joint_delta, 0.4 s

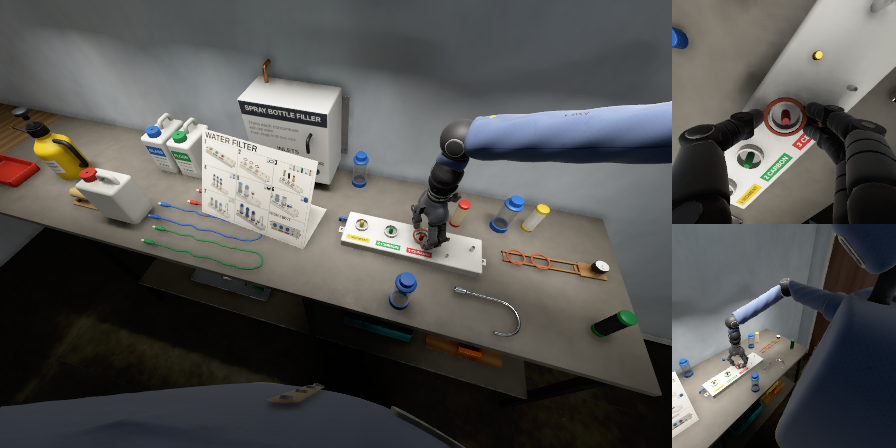R joints 90 26 -116 99 -64 -4 -52, 729 -98 65, 0 0 -100, -83 -56 0, 53, tips 0 -38 176, 15 37 178, -15 38 178. Torso joints 804. Base. Camera 130 16 832, 58 17 -80, 28 -96 0

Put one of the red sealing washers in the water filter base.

R495500499499503496498504t500498500i500503500m500502500
